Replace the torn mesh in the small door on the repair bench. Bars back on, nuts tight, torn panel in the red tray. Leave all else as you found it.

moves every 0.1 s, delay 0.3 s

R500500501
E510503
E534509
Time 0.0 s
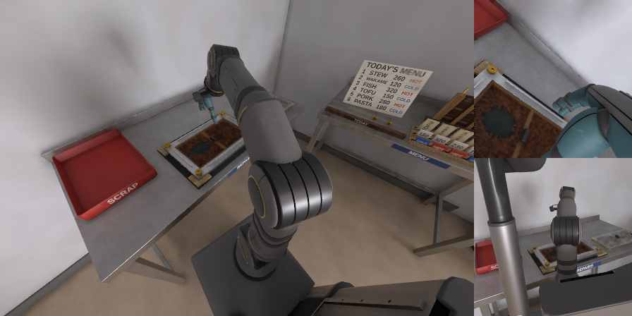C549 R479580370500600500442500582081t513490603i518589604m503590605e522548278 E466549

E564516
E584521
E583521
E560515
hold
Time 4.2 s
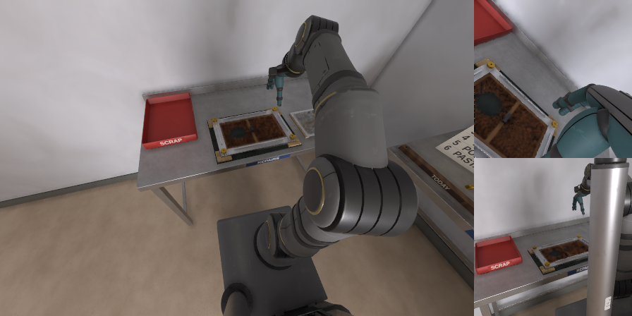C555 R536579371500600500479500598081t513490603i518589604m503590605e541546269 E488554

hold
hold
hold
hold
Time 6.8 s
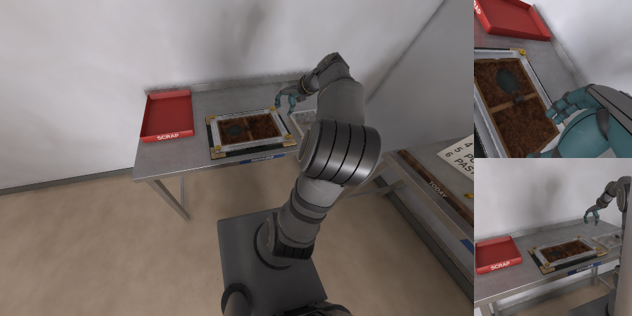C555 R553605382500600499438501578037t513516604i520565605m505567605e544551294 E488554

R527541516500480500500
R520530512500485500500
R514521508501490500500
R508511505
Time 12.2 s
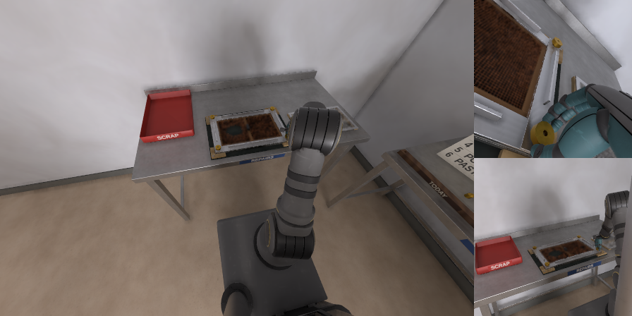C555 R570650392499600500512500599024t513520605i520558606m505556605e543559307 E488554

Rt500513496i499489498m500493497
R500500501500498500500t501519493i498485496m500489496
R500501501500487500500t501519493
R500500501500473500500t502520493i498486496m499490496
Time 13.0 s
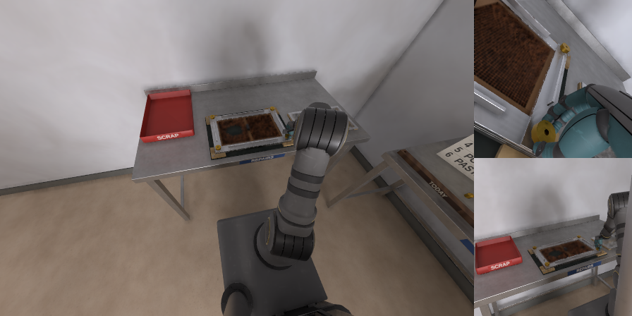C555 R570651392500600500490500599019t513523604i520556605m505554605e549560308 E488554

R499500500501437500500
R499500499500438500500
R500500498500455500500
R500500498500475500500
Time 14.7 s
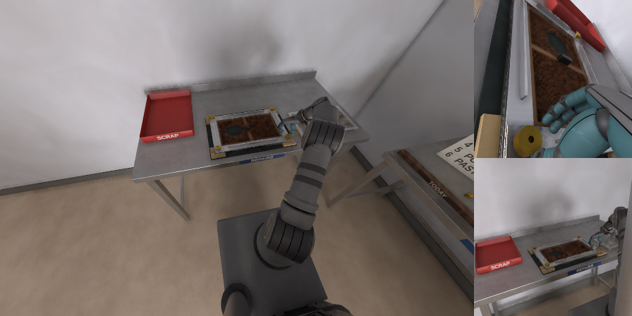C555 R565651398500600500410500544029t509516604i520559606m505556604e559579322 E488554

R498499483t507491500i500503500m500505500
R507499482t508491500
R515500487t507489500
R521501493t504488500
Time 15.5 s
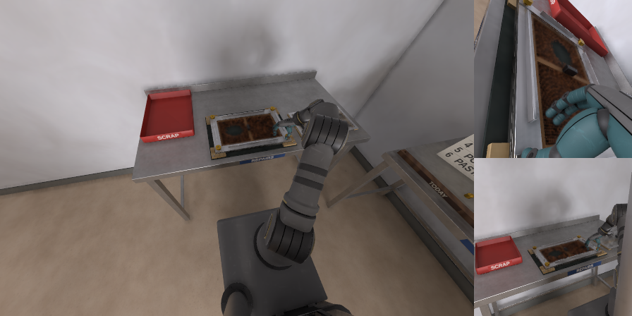C555 R563650393500600500410500544051t520506604i520569606m505570605e559573319 E488554

R493500516t497507501
R486499513t497509501
R481500506t499509500
R480499499t500511500
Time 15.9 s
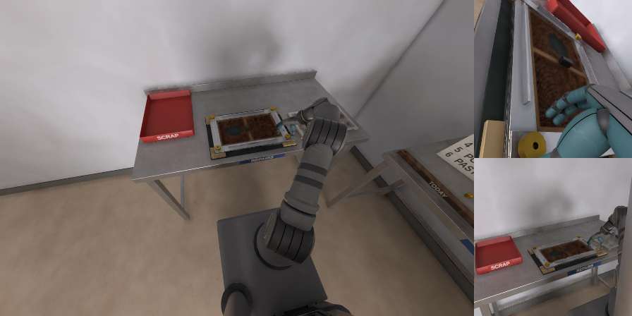C555 R566650397500600500410500544056t514501604i520569606m505570605e560578321 E488554

R483499491t503510500
R489499485t505508500
R498500482t506504500e495485491
R506500482t506500500
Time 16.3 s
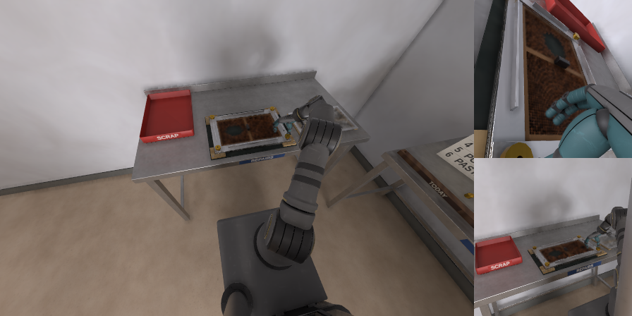C555 R561650399500600500410500544048t508508604i520569606m505570605e558577321 E488554

R514500486t506497500
R518500492t504494501
R520500500t502490501
R518501508t498487501
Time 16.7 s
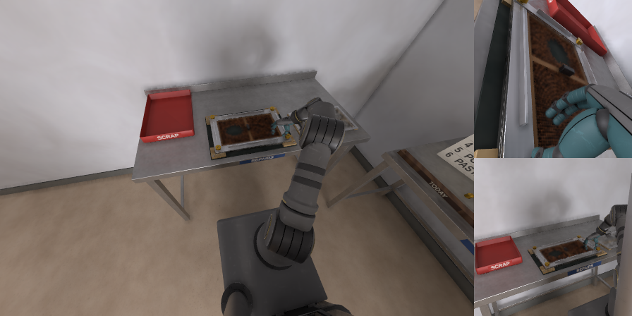C555 R560650394500600501410500544039t513518604i520569606m505570605e557573319 E488554

R513501515t493486501
R506500519500500500500t492486501
R496500519t488492500
R487500515t489500500
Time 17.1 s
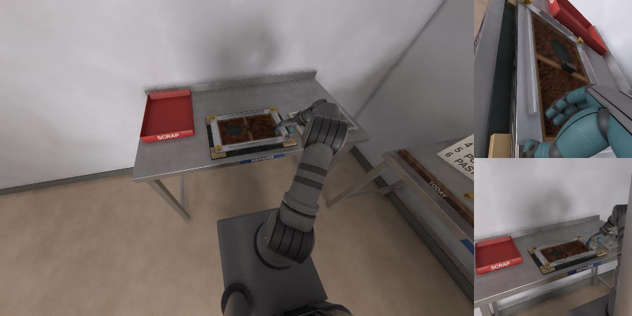C555 R565650394500600500410500544043t525514604i520569606m505570605e560575320 E488554

R481500507t488505499
R479499501t491508500
R482499493t496510500
R488499487t502510500
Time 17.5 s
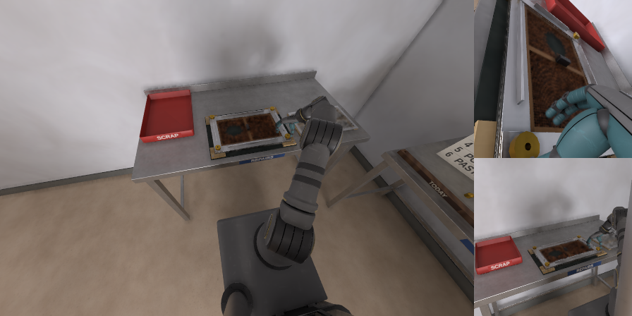C555 R564650399500600500410500544059t513498604i520569606m505570605e559579322 E488554

R497499482t506509501
R505500481t510506501
R513500485t512501501
R518500490t512495501
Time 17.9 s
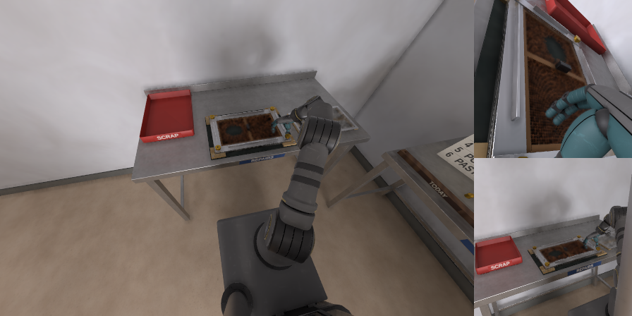C555 R559650397500600500410500544048t501509603i520569606m505570605e557575320 E488554

R520501499t510489502
R520501506t506484502
R515502513t500480502
R509502517t495477502
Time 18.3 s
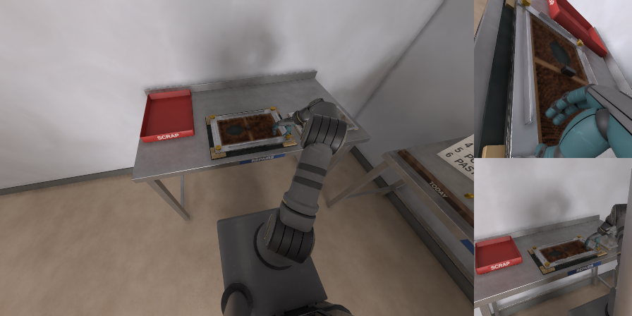C555 R562649393500600500410499543033t515524602i520569606m505570605e559573319 E488554

R501502518t489474502
R495502516t483474501
R491502510t478476500
R489502504t473479499
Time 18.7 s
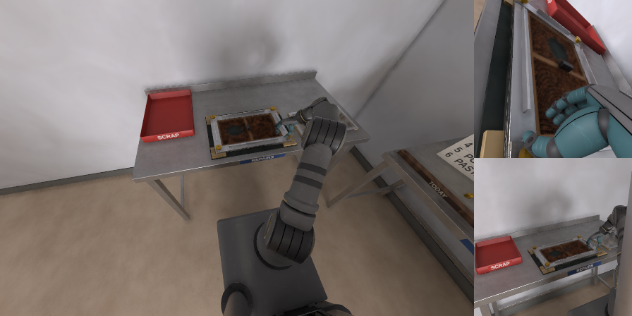C555 R565649397499600499410499544038t532519602i520569606m505570605e560577322 E488554

R490501496t470484499
R494501490t469490499
R502501486t471495498
R509501486t474498497
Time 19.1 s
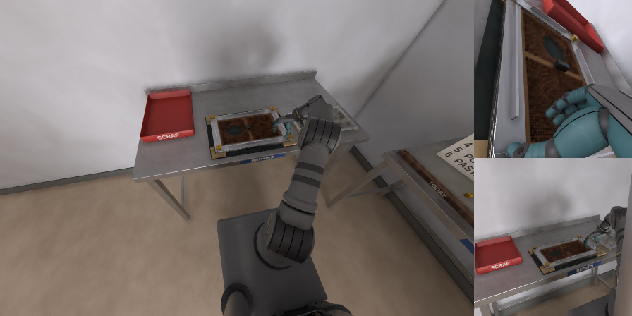C555 R560649399499600499411500545056t531501603i520569606m505570605e558576322 E488554

R517501489t476500496
R521501494t479501496
R522500502t481502496
R519500509t483505496
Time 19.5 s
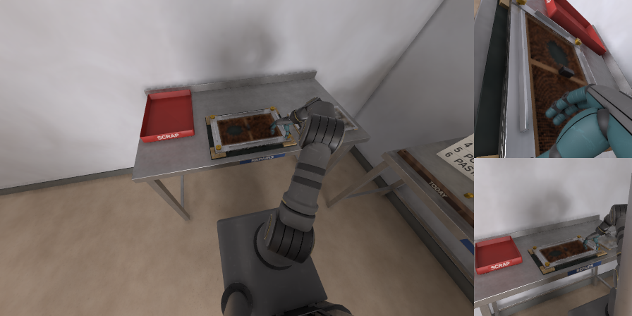C555 R559649394500600500411500545056t514501604i520569606m505570605e558572319 E488554

R510500515t492510498
R503500517t508507503
R495499516t514505504
R489500514t514502504
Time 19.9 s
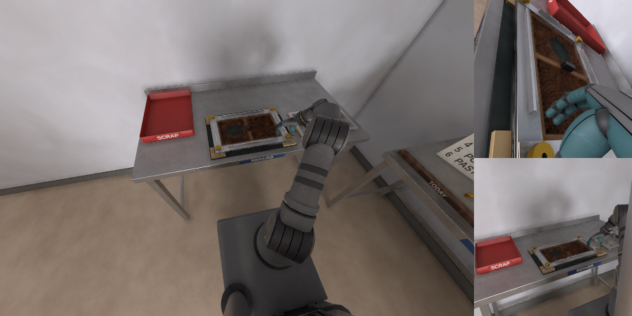C555 R565650394500600500410500545054t496503600i520569606m505570605e560575320 E488554

R484499507t510501502
R482499501t507501501
R483499493t507503501
R487500486t508503500
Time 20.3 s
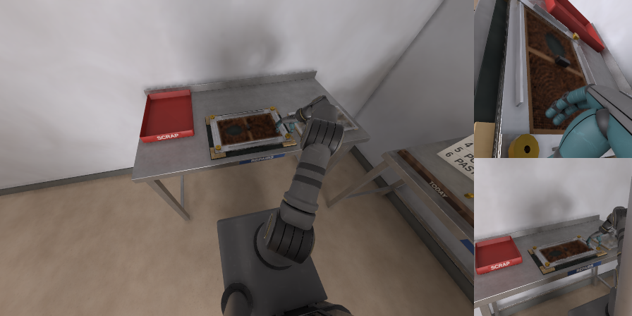C555 R564650399500600500410500544050t507507604i520569606m505570605e559579322 E488554

R495500482t509502500
R504500481t509499500
R513500485t506496500
R518500490t504494500
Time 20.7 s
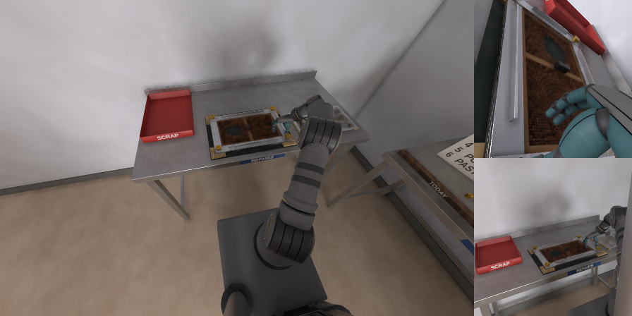C555 R559649397500600500410500544045t510512604i520569606m505570605e557575320 E488554

R520501498t501493500
R519501504t497492500
R513501506t494492500
Rt493494500
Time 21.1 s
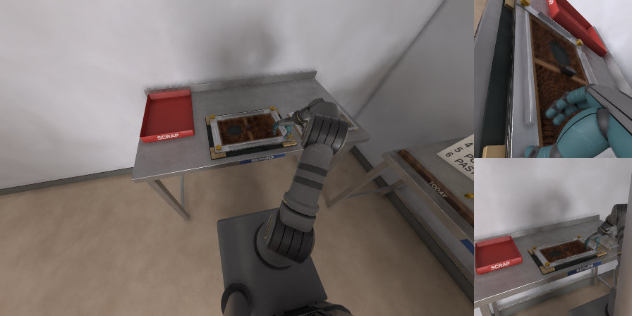C555 R562649393500600500410500544043t520514604i520569606m505570605e559573318 E488554

Rt492498500
Rt491501500
Rt492503500
Rt493504500
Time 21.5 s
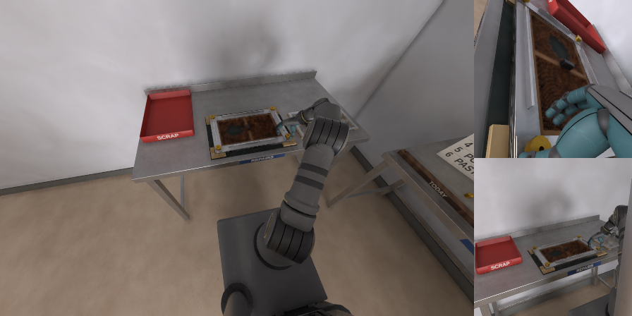C555 R566650395500600500410500544053t518504604i520569606m505570605e560575319 E488554

R500499504t496505500
R499499509t498505500
R496499514t499506501
R491500515t501507501
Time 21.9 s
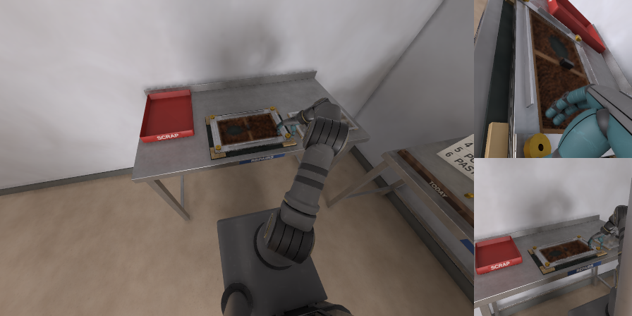C555 R566650395500600500410500544052t510505604i520569606m505570605e560576319 E488554

R485500512
R481500506t502508500
R480500498t504508500e488491499
R484500491t506507500
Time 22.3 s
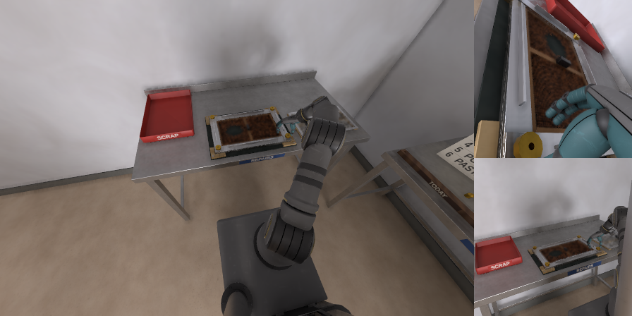C555 R565649398500600500410500544051t509505605i520569606m505570605e560579322 E488554

R490500485t507504500
R499500482
R507500484t504499500
R514500487t501496500
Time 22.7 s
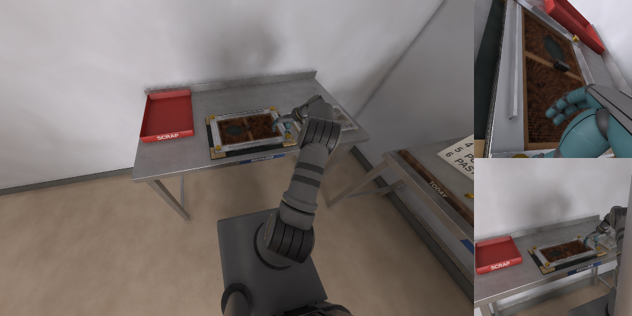C555 R559649398500600500410500544043t511514605i520569606m505570605e557575321 E488554

R522500492t500494500
R531501495t498492500
R532501497t496490500
R523501499t494490500
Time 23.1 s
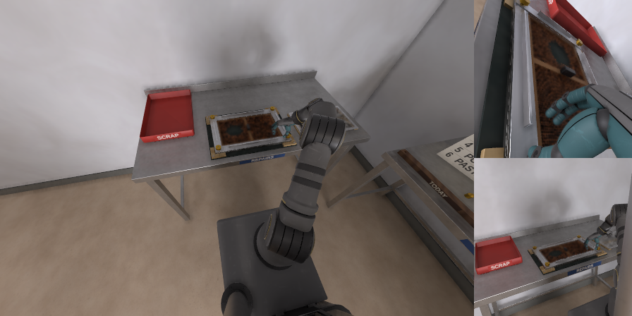C555 R561649393500600500410500544040t516517604i520569606m505570605e558572318 E488554

Rt496495500
Rt498500500
hold
Rt500502500
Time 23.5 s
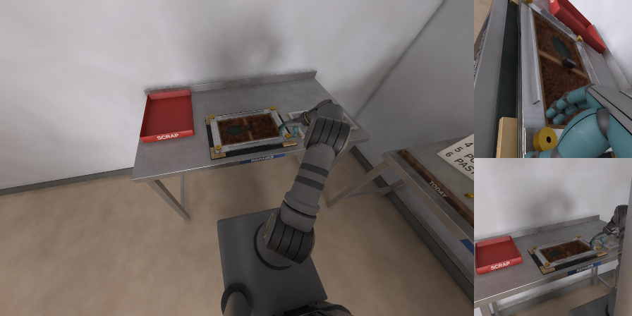C555 R569650392500600500410500544050t514507604i520569606m505570605e561575319 E488554

R500500500500501500500t500503500i500498500m500497500
R500500500500507500500t500506500i500496500m500495500
R500499500500512500500m500495500
R500499500500512500500t500505500i500495500m500495500
Rt500504500i500495500m500495500
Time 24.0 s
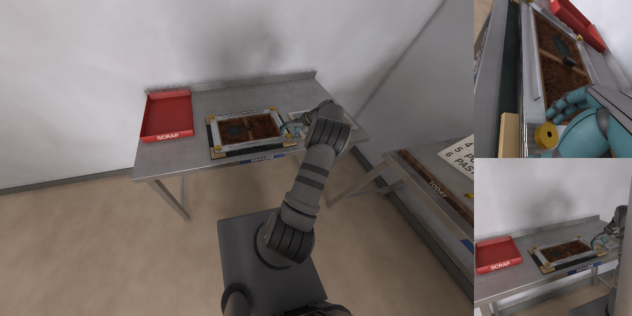C555 R570650392500600500411500546045t513510604i520568606m505567605e561574318 E488554

Rt500504500i500494500m500495500
Rt500504500i500494500m500495500
Rt500504500i500494500m500495500
Rt500504500i500493500m500495500
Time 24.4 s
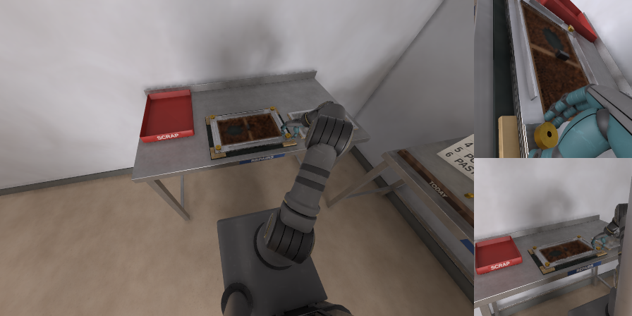C555 R570650392500600500416500555034t513515604i520562606m505561605e560572317 E488554

Rt500504500i500493500m500495500
Rt500504500i500493499m500500499
R501500500t500504500i500499499m500501499
Rt500499500i500498499m500499499
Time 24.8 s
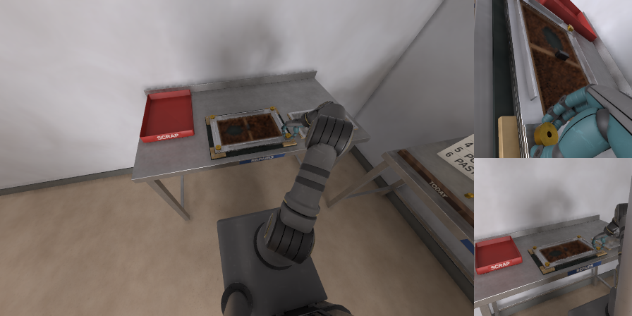C555 R570649392500600500416500555024t513520604i520555606m505557606e560572317 E488554

Rt500504499i499494498m500496499
R500500500500496500500t500508498i499491498m500493499
R500500500500477500500t501512497i499490498m500492498
R501499500500459500500
R501498500500460500500
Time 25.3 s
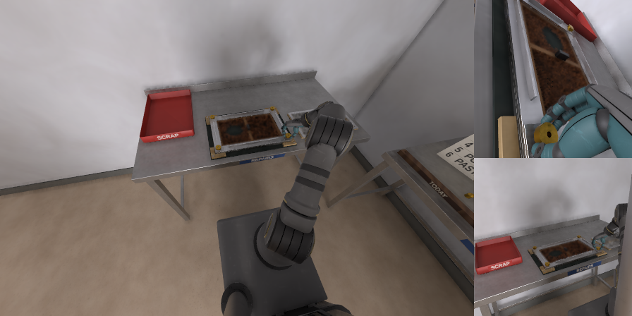C555 R570650392500600500416500554021t513522604i520554606m505556605e560572317 E488554

R501496500t500510497i499493498m500495498
R501496500500490500500t500511497
hold
Ri498492497m499494498
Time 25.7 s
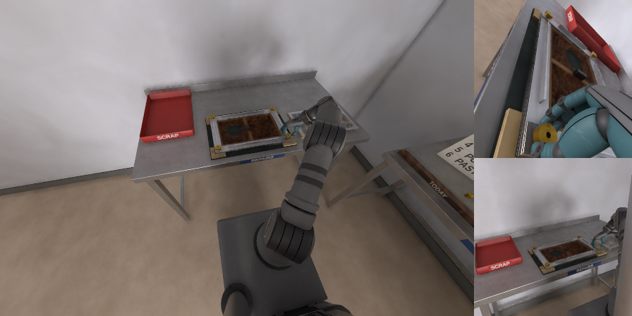C555 R570649392500600500402500519019t514522604i521553606m506555605e563582322 E488554

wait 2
R501499500t500506499i499496499m500497499
R501500500500503500500t501500500i501500500m501500500
R501501500500516500500t500499500i500501500m501501500
R501500500500530500500t500498500i500501500m500502500
